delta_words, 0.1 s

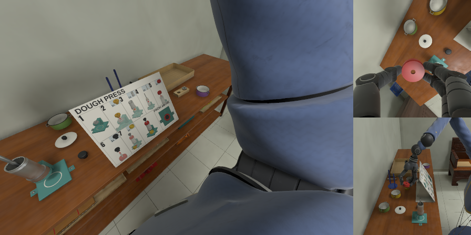R -583 197 250, -35 93 9, 92 36 -18, 49, tips 0 -36 176, 15 36 178, -15 37 178. Base. Camera 1353, 0 73 69, 100 0 0

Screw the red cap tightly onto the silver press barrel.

R right 23 up 24 near 37 tipaway 2 ccw 9 tipright 1 close 15t500515496i500486497m500486497 B500500500
